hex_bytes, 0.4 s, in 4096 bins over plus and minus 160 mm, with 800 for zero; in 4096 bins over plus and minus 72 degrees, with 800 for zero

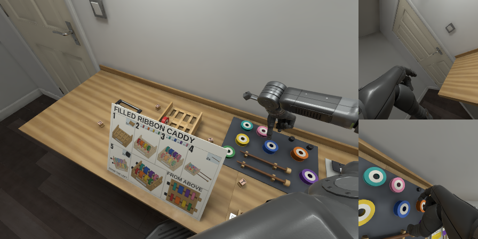R 398 555 392, 10 91 -40, 81 16 57, 44, tips 15 7 124, 15 87 125, 7 43 74, -10 40 66, -22 39 60. L -622 333 172, -20 82 53, 28 57 -77, 72, tips 15 12 123, 15 -105 124, 6 -44 74, -10 -40 66, -22 -39 60. Base. Head -20 50. Camera 669, 0 77 64, 100 0 0

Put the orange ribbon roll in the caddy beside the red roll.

4A7B19A807A36908AD8B18008008008008008008008008008008008008008008008028027FB80080080040D800800800800800800800800800800800800800800800800800800800800
